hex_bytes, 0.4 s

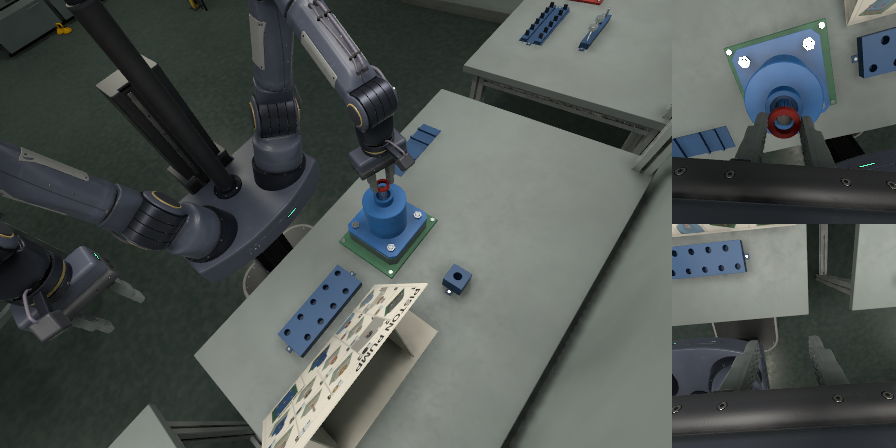R -440 446 152, 0 100 0, -66 0 -75, 50. L -13 611 471, 0 100 0, -87 0 -48, 33. Base. Camera 1649, -17 84 51, 98 19 0

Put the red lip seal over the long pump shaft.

8008008008008008008B38028068FA800800800CCC800800800
